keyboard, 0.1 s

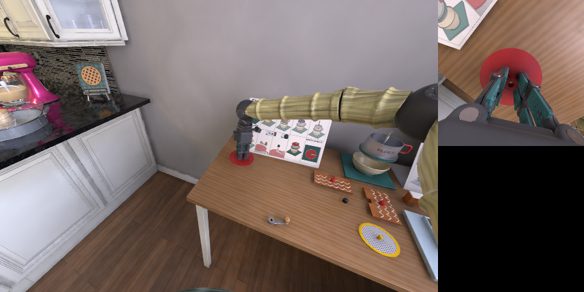R 114 502 630, 0 100 0, 11 0 -99, 22. Base. Camera 1396, 0 58 81, 100 0 0

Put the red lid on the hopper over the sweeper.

> d7 r3 x22
